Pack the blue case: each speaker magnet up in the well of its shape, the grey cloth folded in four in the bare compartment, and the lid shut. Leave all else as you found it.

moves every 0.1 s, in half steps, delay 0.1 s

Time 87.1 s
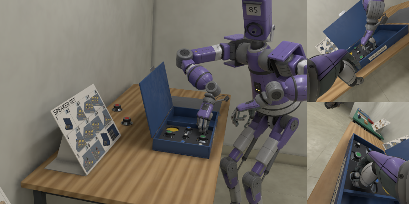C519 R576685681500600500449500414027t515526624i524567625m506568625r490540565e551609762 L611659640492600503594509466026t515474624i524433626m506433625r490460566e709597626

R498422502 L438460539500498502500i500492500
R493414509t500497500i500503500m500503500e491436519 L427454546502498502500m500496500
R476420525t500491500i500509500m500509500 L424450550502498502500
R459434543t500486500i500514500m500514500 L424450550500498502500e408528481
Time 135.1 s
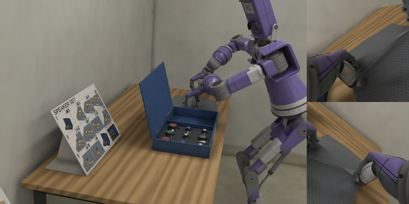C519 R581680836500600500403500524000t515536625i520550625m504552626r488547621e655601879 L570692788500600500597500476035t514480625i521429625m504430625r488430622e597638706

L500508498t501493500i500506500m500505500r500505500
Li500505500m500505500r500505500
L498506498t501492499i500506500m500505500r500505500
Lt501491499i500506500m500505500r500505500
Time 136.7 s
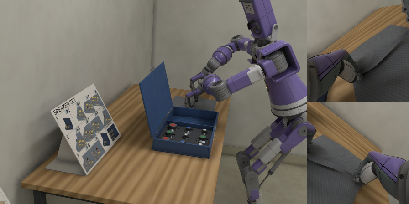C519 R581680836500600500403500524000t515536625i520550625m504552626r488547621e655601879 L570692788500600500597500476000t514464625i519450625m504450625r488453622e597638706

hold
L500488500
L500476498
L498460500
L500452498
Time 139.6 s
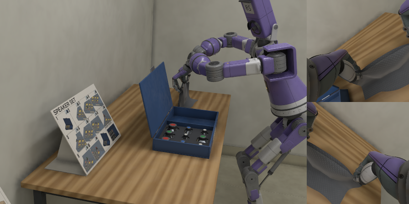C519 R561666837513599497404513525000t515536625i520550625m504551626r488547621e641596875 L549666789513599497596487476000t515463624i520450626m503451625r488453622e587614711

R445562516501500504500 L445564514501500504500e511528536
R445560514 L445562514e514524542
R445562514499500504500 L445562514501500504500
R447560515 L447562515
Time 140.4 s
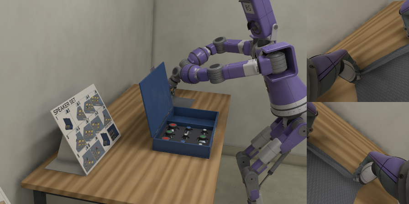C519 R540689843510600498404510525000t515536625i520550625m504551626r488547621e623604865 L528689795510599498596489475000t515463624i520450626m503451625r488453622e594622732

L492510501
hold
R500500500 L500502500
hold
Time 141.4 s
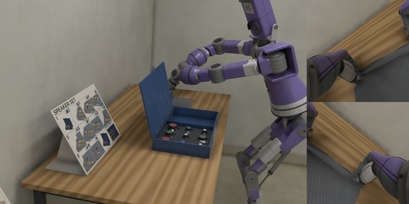C519 R539691843509600498404509525000t514537625i520551625m504552626r487549622e621606864 L526691795509600498597491475000t516462624i522449626m503450625r487450622e596622737

Rt501488500i501517500m500513499r501513500 Lt499513501i499483500m501486501r500484500
Rm500511500r501509500 Lt499513501i499487499m500489500
Ri500505500m500505501 Lt500506500i500495499m500495500
Rt500499501m500502501 Lt500501500m500498500
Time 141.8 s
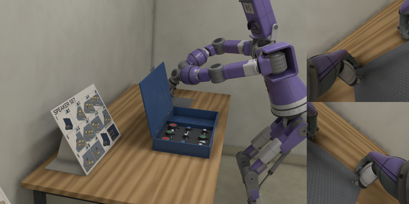C519 R539691843509600498404509525026t515527624i521568626m504567625r488566622e621606864 L526691795509600498597491475025t515474624i521433625m504434625r487433622e596622737

hold
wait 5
R500498500 L500498500
R496484501 L496484501
R492466501e500480502 L493466503
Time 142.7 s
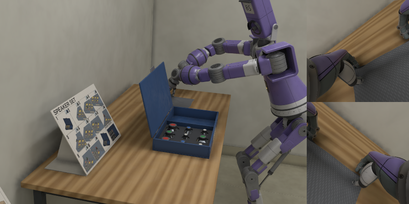C519 R539691843509600498404509525026t515526625i521568626m504568626r488568622e621606864 L526691795509600498597491475026t515474624i521432625m504433625r487432622e596622737

R492450501e501472504 L493448503
R494444499500496500500t500498500i500501500m500501500r500502500 L495442503500504500500t500503500i500498500m500497500r501497500
R499454496500478502500t500493500i500507500m500507500r500507500 L508454501502522502500t500508500i500492500m500492500r501492500
R507472491499458504500t500487500i500512500m500512500r500511500 L526472500504542503500t500514500i500487500m500487500r500488500
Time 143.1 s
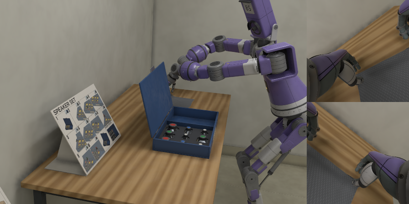C519 R537683844509600498404509525026t515526625i521568626m504568626r488568622e621601865 L525683796509600498596491475026t515474624i521432625m504433625r487432622e594618735

R514486490499448506500t500484500i500516500m500516500r500515500 L539486496503554505500t500515500i500485500m500485500r500485500e480506418
R514490488497444508500 L547492499503556505500e486504427
R516492486497444506500 L549494497503556505500
R520494487499444506500 L549496497504556503500
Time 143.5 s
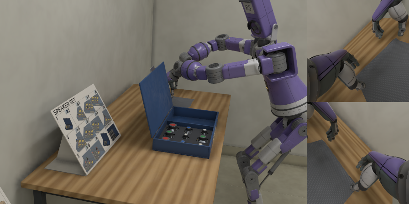C519 R539677841505600500401505489058t515511625i521584626m504584626r488583622e626600868 L532676796504600498582495443058t515490625i521416625m504416625r488416622e590619719

R516492488499452506500r500501500 L541494498504548503500
R513496492499462506500 L533496497504540503500
R509498495499474504500 L520498499504526503500
R507500497500484500500 L512500500502514500500
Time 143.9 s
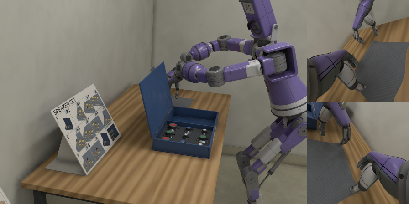C519 R542675839501600500409501458062t515508625i521585626m504585626r488585622e630602870 L540675795501600499559499420061t515491625i521415625m504415625r488414622e589621710

L506500499500506498500
R500500498500498500500
hold
L500500500500500500500
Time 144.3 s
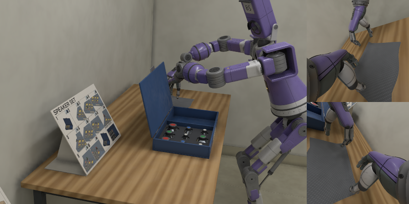C519 R543675838500600500414500449062t515508625i521585626m504585626r488586622e630602870 L542675795500600500551500414061t515491625i521415625m504415625r488414622e589621708

hold
hold
R492510485500484500500 L511508510500516500500
R485520465500466500500 L524516518500532500500
R477528448500450500500 L535522525500544500500
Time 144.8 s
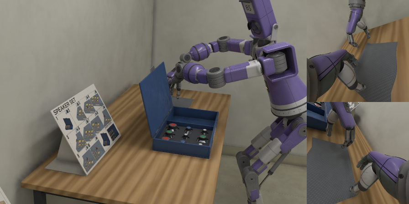C519 R543676837500600500416500446062t515508625i521585626m504585626r488586622e629603870 L543675795500600500547500412061t515491625i521415625m504415625r488414622e589622709

R474530442500444500500e440534453 L540524530500552500500
R473534437500440500500e430536437 L544524533500556500500
R472532441500442500500e431536429 L544524531500556500500e508502546
R477528448500450500500 L544526531500558500500e508496554
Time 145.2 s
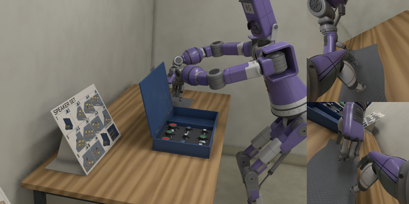C519 R537683824501600500447500415062t515508625i521585626m504585626r488586622e617610860 L553681802500600500508500400061t515491625i521415625m504415625r488414622e591625715

R485520463500464500500 L540526530500556500500e515500561
R491508480500482502500 L535518525500546500500
L527514520500532500500
L515508510500516500500
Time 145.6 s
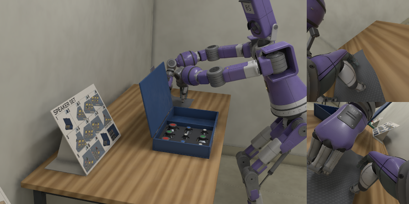C519 R534687817500600500467500406062t515508625i521585626m504585626r488586622e608616848 L561686808501600500472500404061t515491625i521415625m504415625r488414622e594625727

L504504503500506500500
hold
hold
R500502502 L500502500500500502500
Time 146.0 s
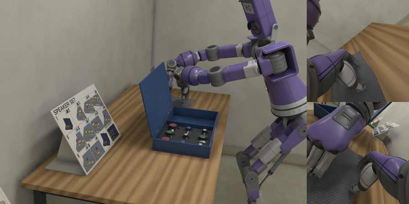C519 R534687817500600500467500406062t515508625i521585626m504585626r488586622e608616848 L562687809501600500467500406061t515491625i521415625m504415625r488414622e595625731

R500516500 L500516500
R500530500500498500500 L500530500
R500526500 L500526500
R500514500 L500514500
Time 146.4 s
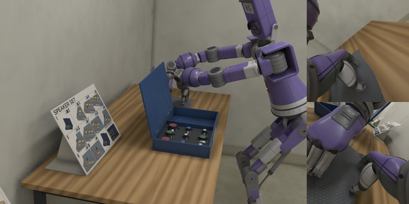C519 R534691817500600500468500405062t515508625i521585626m504585626r488586622e607618847 L562691809500600500467500406061t515491625i521415625m504415625r488414622e596627732

R500508500t500502500i500498500m500499500r500496500 L500508500
R500508500t500508500i500495500m500497500r500495500 L500508500
R500508500t500513499i500493500m500496499r500495500 L500508500
R502510500t500510499m500495500r500496500
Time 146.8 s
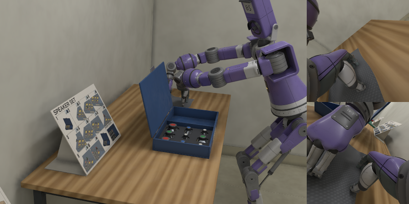C519 R534692817500600500468500405056t515512625i521582626m504584625r488582622e607619846 L562692809500600500467500406061t515492625i521415625m504415625r488414622e597627733

Rt500506499i500496500m500495500r500495500
Rt500507499i500494499m500494500r500494500 Lt500497500i500503500m500502500r500503500
Rt501516497i500489498m500491499r500494500 Lt500494500i500505500m500505500r500505500
Rt502525494i500484497m500489498r500495500 Li500505500
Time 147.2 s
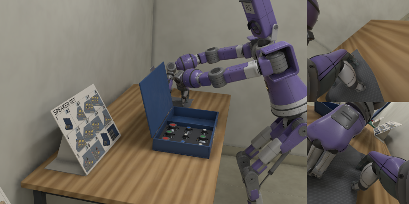C519 R534692817500600500468500405042t515520624i521575625m504578625r488575622e607619846 L562692809500600500467500406060t515492624i521416625m504416625r488416622e597627733

Rt502524493i499486497m500490498r500495500 L498508498i500505500m500505500r500505500
R500508502t501516495i499488498m500491499r500494500 Lt500495500i500505500m500504500r500505500
Rt500509497i500491498m500493500r500493500 Li500505500m500504500r500505500
R500506502t500506499i500492499m500494501r500494500 Lt500495500i500505500m500504500r500505500
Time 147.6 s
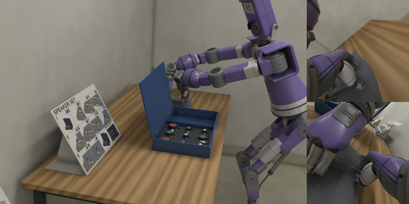C519 R534693817500600499468499405004t517544618i520561623m504565622r488568622e607620845 L562692809500600500467500406052t514488624i521421625m504422625r488422622e597627733

Rt500508498i500491498m500494500r500494500 Lt501495500i500505500m500504500r500505500
R500510502t501509497i500490497m500494499r500495500 L498506498i500505500m500504500r500505500
Rt501511496i500489497m500493499r500495500 Lt501495500m500504500r500505500
R502510502 L498508498t500495500i500504500m500504500r500505500
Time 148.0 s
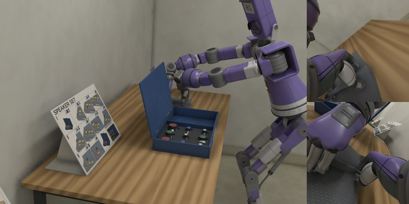C519 R534692817499600499468499405002t517544619i521560623m504562623r488561622e607619845 L562692809500600500467500406043t515485624i521425625m504427625r488428622e597627733

Rt500512496i499488497 Lt500495500i500504500m500504500r500506500
R501510504t500513495i499487496m501493498r500498500 Lt500495500i500504500m500504500r500506500
Rt500514495r500497500 Lt500494500i500504500m500504500r500506500
R502510502i500486495m500492498 Li500504500m500504500r500506500
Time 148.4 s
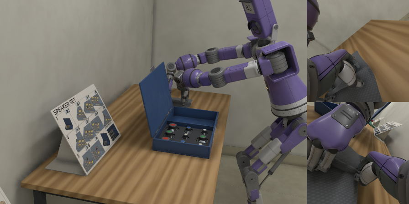C519 R534692817499600499468499405001t517543620i521559625m504560624r488558622e607619845 L562692809500600500467500406037t514482625i521428625m504432625r488435622e597627733

R502508502t501515494 Lt501494499i500504500m500504500r500506500
Ri499485495m500492497r500498499 Lt501493499i500504500m500504500r500506500
Rm501492497 Lt501494500i500504500m500504500r500506500
Rt501516493 Lt500496500i500504500m500504500r500506500
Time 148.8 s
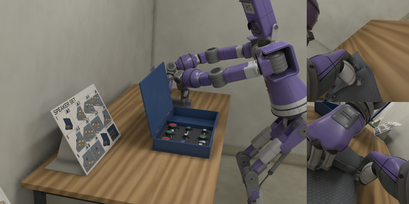C519 R534692817500600499468499405001t517543620i521559625m504559625r488555622e607619846 L562692809500600500467500406026t515476624i521432625m504437625r488443622e597627733

Ri499485494m500491497r500499500 Lt500496500i500504500m500504500r500506500
Lt500495500i500504500m500504500r500506499
Rt501517493 Lt500495500i500504500m500504500r500506499
Ri500484494r500499500 Lt500495500i500504500m500504500
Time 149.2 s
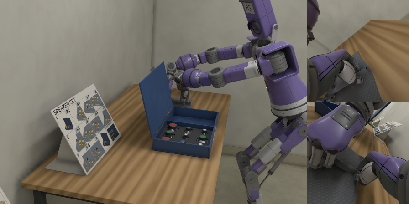C519 R534692817500600499468499405001t517543621i520559625m504559625r488554621e607619846 L562692809500600500467500406019t515472624i521436625m504441625r488449622e597627733

Lt500494500i500504500m500504500r500502500
R500508502 Lt500494500i500504500m500504500
Rt501518492m501491496 Lt500494500i500504500m500504500
L498508498t500494500i500504500m500505500
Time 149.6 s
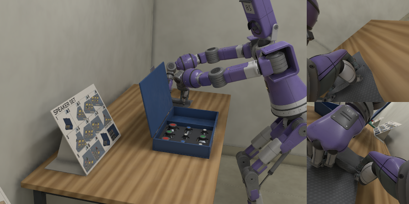C519 R534692817500600500468499405001t517543621i521559625m503559625r488553621e607619846 L562692809500600500467500406009t515467625i521441625m504445625r488453622e597627733

Lt501493500i500505500m500505500
Lt501493500i500505500m500505500
R502510502r500499500 Lt501497499i500506500m500505500
L498508498i500506499m500502499
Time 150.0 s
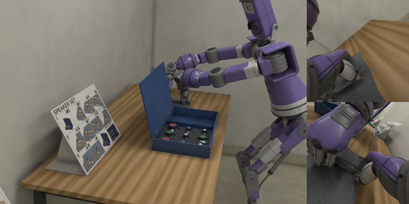C519 R534692817500600500468500405001t518543621i521559625m504559625r488553621e607619846 L562692809500600500467500406002t514464626i521446626m504449626r488453622e597627733

Li500507498
Lt502483496i500506498m500504498
Lt503473491i499511495m501507497
Lt504465485i498516492m501510495
